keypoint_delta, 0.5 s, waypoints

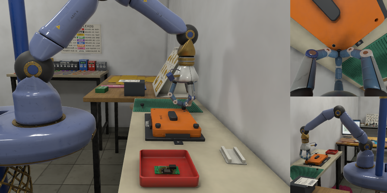R 148 202 755, 1 100 -2, -27 3 96, 4, tips 0 -10 133, 10 6 133, -8 5 133. Base. Camera 1047, 0 22 98, 100 -1 0

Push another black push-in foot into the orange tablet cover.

R499505500500500504502500495t500506499i494496498m506496498 B500500500
